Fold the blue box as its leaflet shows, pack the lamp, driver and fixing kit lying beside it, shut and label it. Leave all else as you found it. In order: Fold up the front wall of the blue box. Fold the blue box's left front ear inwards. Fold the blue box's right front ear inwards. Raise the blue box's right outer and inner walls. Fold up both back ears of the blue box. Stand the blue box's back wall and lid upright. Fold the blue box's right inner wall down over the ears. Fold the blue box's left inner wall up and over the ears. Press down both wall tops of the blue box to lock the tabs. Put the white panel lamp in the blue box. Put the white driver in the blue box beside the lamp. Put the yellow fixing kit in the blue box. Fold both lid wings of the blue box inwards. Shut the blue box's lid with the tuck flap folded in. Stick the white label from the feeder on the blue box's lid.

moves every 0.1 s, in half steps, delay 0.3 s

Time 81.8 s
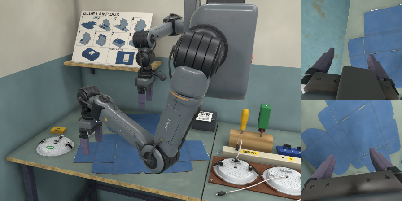C521 R493617550500600500470500405094e527534612 L442642493500600500531500595094e507613436

hold
R500496500 L500498500
R500490500e500490500 L500490500e500490500
R500480500e500478500 L500478500e500476500
R499468502e500468500 L499468502e500466500
R500460500e500462500 L500460500e500462500
R500452500e500456500 L500452500e499460502
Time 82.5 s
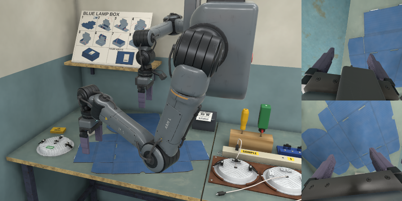C521 R494615550500600500470500405094e527532612 L442639493500600500531500595094e507610436

R500450500e500454500 L500450500e497458503
R500456500e500458500 L500456500e499458502
R500458500e500458500 L500458500e500458500
R500458500e500458500 L500458500e500458500
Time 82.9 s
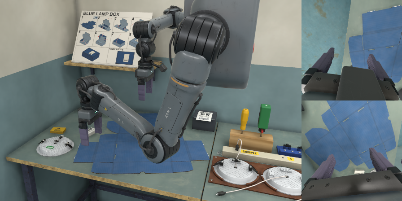C521 R493605550500600500470500405094e527522612 L442629493500600500531500595094e506601436

R500462500e500460500 L500460500e500458500
R500462500e500460500 L500460500e500460500
R500458500e500458500 L501460498e500460500
R500460500e500460500 L500460500e500460500
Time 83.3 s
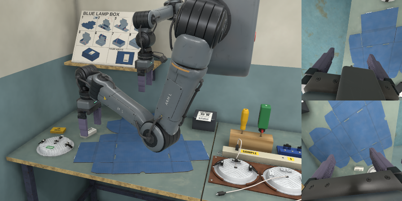C521 R493595550500600500470500405094e528513612 L441619493500600500531500595094e506592436

R500460500e500460500 L500460500e500460500
R500460500e500460500 L500460500e500460500
R500462500e500462500 L500462500e500460500
R500462500e500462500 L500462500e500460500
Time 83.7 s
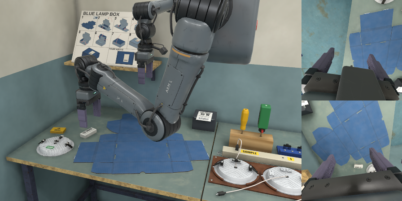C521 R494586550500600500470500405094e528504612 L442610493500600500531501595094e506583436

R500460500e500460500 L500460500e500460500
R500460500e500460500 L500462500e500460500
R500460500e500460500 L500460500e500460500
R500460500e500460500 L500460500e500460500
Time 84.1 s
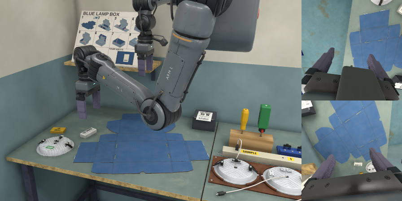C521 R493577550500600500470500405094e528495612 L442602493500600500531501595094e506574436

R500460500e500460500 L500460500e500460500
R500464500e500462500 L500464500e501460498
R500474500e498466499 L500472500e503460497
R500484500e498478499 L500484500e501474498
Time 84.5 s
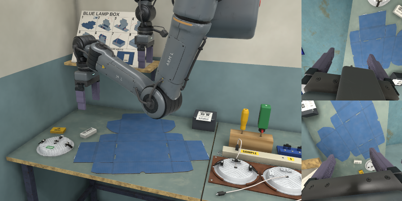C521 R493568550500600500470500405094e528486612 L442593493500600500531500595094e506565436

hold
hold
hold
hold
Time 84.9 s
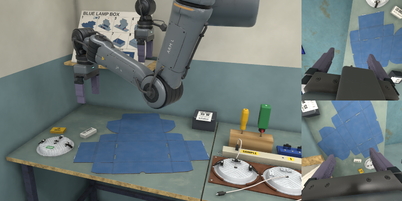C521 R493565550500600500470500405094e527482612 L442589493500600499531501595094e507560436

hold
B500500499
B501502494
B502505485
B503509475
B504513466
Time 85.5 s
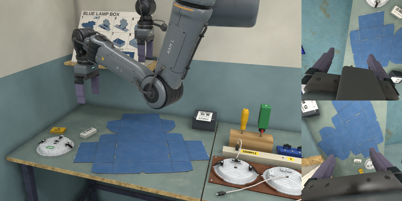C521 R494565550500600500469500405094e528482612 L442589494500600500532500595094e506560436

B506516457
B507518448
B508521441
B509523435
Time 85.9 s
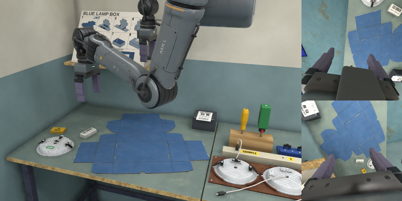C521 R498565552500600500461500408094e539482610 L441589499500600499540501592094e499560437

B511525430
B511526426
B511527423
B511527421
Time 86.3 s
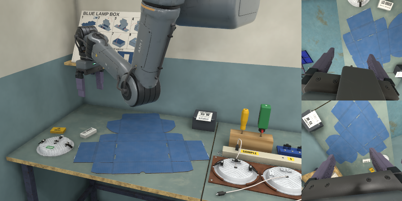C521 R506565554500600500445500417094e558482603 L441589513500600499556501583094e486560441

B512527421
B512527423
B511527425
B510525429
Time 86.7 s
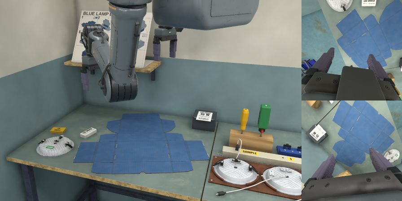C521 R518565554500600500426500432094e580482589 L444589530500600499574501567094e471560449

B509523433
B509521439
B508519446
B506517454
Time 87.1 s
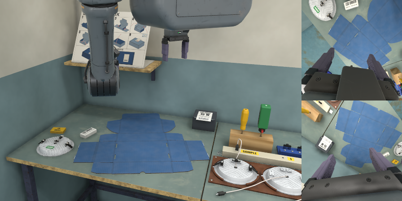C521 R528565551500600500413500451094e597482572 L451589545499600499587501548094e459560460

B505514463
B504510472
B502506481
B500502491
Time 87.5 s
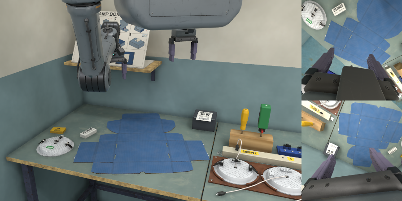C521 R535565548500600500406500465094e605482559 L458589554499600500594501534094e452560468

hold
hold
hold
hold
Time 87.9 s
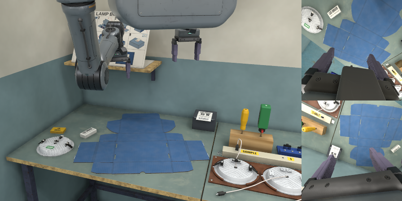C521 R537565547500600500405500470094e607482555 L461589556499600500596501529094e452560470

hold
L500504500502504501500
L501520496503516505500
L501544487505536512500
L505572476506558518500
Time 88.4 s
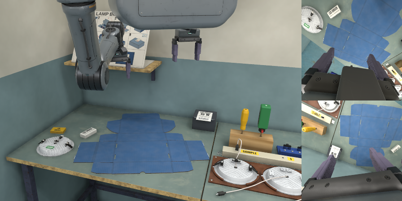C521 R537565547500600500405500470094e607482555 L460589556499600500596501528094e451560470

L513598461506578521500e445512442
L524618436506594521500
L533632407501606517500
L545638375494612510500
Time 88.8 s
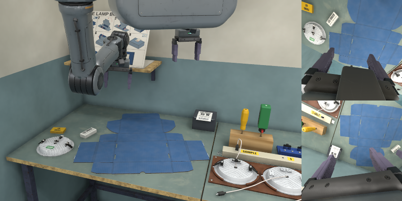C521 R537565547500600500405500470094e607482555 L462604551488599507598513487094e444562461

L549634349489612506500e435490417
L545620332487604499500
L539596333484586494500
L528568358485566493500e465484446
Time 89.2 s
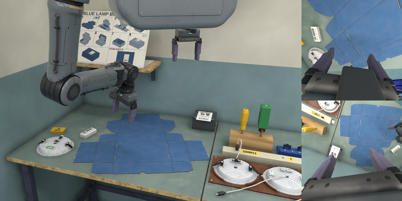C521 R537565547500600500405500470094e607482555 L471634525488598514555518418094e429562443

L520542401491544492500
L509520450494522495500
hold
L502500501
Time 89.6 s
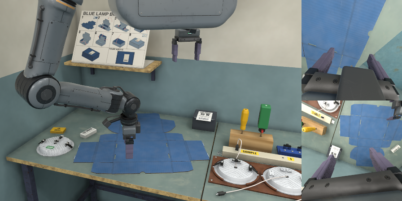C521 R537565547500600500405500470094e607482555 L478650494499600508507508401094e420558432

hold
hold
R484548500500480500500e475496513 L499498502500498500497
R470596498500458500500e445498527 L499498502500500500493
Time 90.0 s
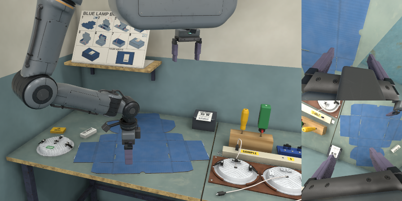C521 R537565547500600500405500470094e607482555 L478651492500600507504507400094e420558431

R467612498500452500500e441524525 L497500500500500500500
R467610498500452500500e446548519 L500500500500500500490
R467610498502450501500e447560512
R467610498502450501500e447564507 L500500500500500500496
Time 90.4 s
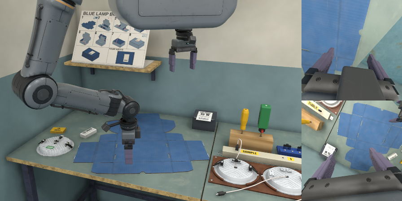C521 R532581547500600499415500447094e598483559 L478651493500600507504507400087e420558431

R467612498500452500500e444562504
R466610497500452500497e442560500 L500500500500500500497
R466610497502452501500e440560496
R467610498502452501500e438558492 L500500500501500498496
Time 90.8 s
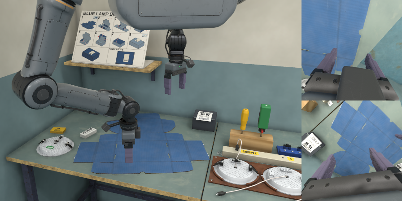C521 R525606546501600500440500420094e585497561 L478651492500600507504507400080e420558431

R467610498499452502500e437560485
R466610497499452502500e444572473 L500500500500498500497
R467610498502452501500e446576464 L500500500
R470600498502454501500e452574458 L500500500500500500500
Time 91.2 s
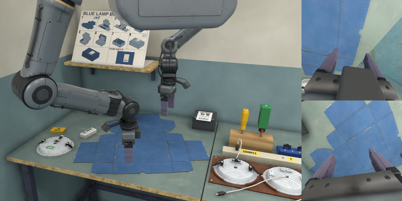C521 R517631546500600499473499404091e571511559 L478651492500600507504507400073e419558431

R480560499502472501500e472546471
Re495516490
R503500503
R502500501500500500500
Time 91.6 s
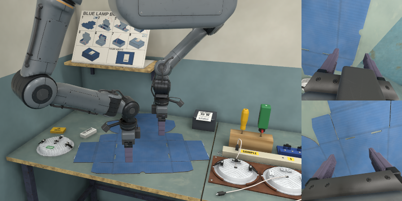C521 R511651545500600500504500400091e561525552 L477651492500600507505507400070e420558431

hold
R500506500 L500502500
R500538500 L499514502
R497572500 L497528503
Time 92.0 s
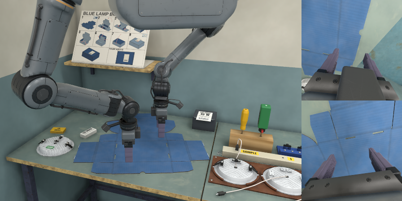C521 R511651546500600500504500400091e561525551 L478651493500600507505507400070e420558431

R496572499 L499534502
R498554499e483542461 L500534503
R502536501e491530471 L502534504
R503526500 L500530503
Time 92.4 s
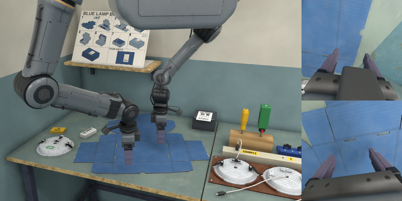C521 R511663545500600500504500400091e556533545 L477656493500600507505507400070e421559433

R499520502 L499518502
R500518500 L500506500
R500520500
hold
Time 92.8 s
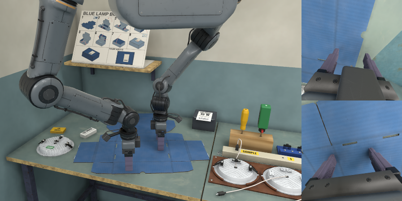C521 R511668546500600500504500400090e554538540 L478662494500600507505507400070e423559436

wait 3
L494498498
hold
L497498497
L498498499
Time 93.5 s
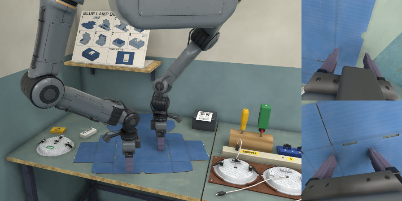C521 R511668546500600500504500400090e554538541 L478662494500600507505507400070e423559436

hold
L497502500
L497514500
L497526503
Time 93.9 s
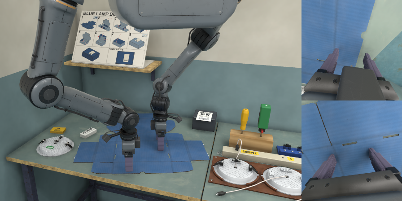C521 R511668546500600500504500400090e554538541 L478662493500600507505507400070e422559436

L499528504
L498524506
L495512512
L497502519
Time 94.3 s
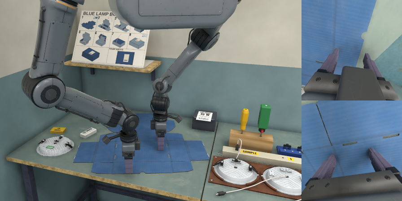C521 R511668546500600500504500400090e554538541 L477666494500600507505507400070e424560438

L497498516
L497496513
L497488513
L499480510
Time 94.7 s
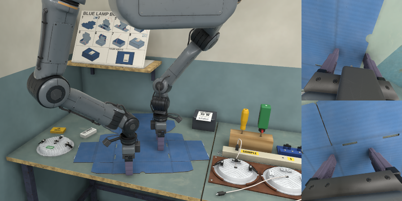C521 R511668546500600500504500400090e554538541 L477668496500600507504507400071e426561440

L500484497
L497498476
L498512477
L500518494
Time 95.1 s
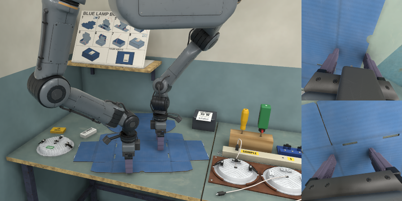C521 R511668546500600500504500400091e554538541 L477666498500600507505507400070e425560440

L499512510
L498502517
L497498516
L496496510503500500500
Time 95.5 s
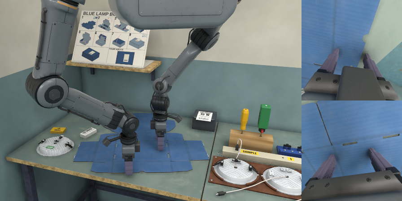C521 R511668546500600500504500400091e554538541 L477668496500600507505507400070e426561440

L496484510516500500500
L498472509528498501500
L499464510536498502500
L498458511536500502500
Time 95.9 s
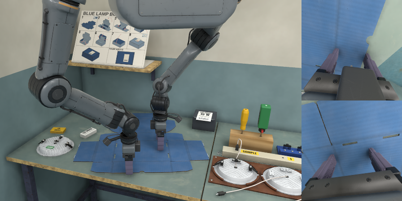C521 R511668546500600500503500400091e554538541 L477668497500600508504508400072e424560440

L498456517531500501500
L499458523527498500500
L500464534
L499470547501498498500
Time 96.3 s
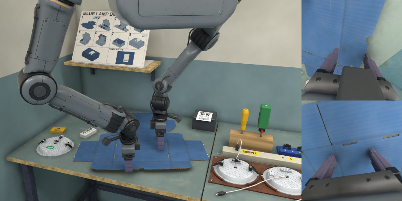C521 R511668546500600500503500400091e554538541 L477661498498595532503532405072e416557440

L499478560483498498500
L497486558467500498500
L496490560464500498500
L493496557464498498500
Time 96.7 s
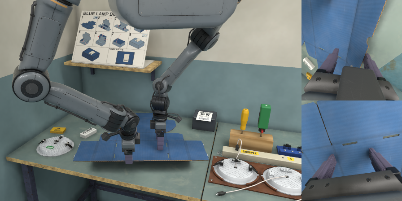C521 R511668546500600500502500400091e554538541 L477654504498594535504535407072e415557441

L494502556474498499500
L494506559486500498500
L494516559492500501500
L494528556494498500500
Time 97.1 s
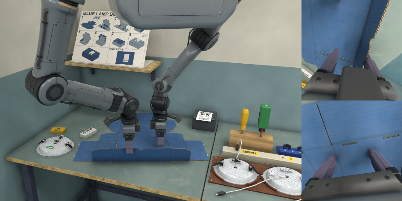C521 R511668546500600500502500400091e554538540 L476653516500600510505510401071e430562446

L495538546494498500500
L495544536494500500500
L496530520
L494520510
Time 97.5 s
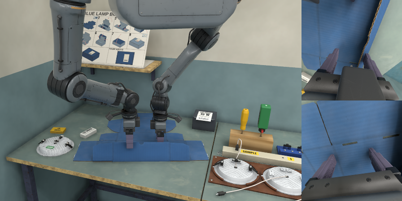C521 R511668546500600500502500400091e554538540 L476657528501600503505503400071e438562459

hold
L495510503506498502500
L496486486
L497456463507500501494
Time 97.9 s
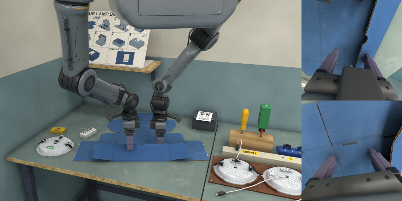C521 R511668546500600500502500400091e554538540 L476661531501600498504498400073e441561464

L497440436513500501500
L496440419517500502480
L488446413524500503500
L477452419527500502487
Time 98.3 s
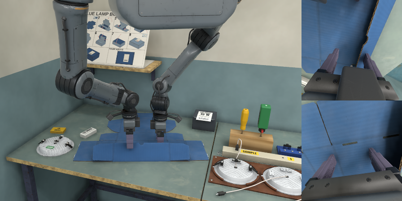C521 R511668546500600500502500400091e554538541 L476654526501600500504500400070e435563452

L457476418521500500500e388452443
L439500421514500499497
L427514423511500499500
L424518429510500501497
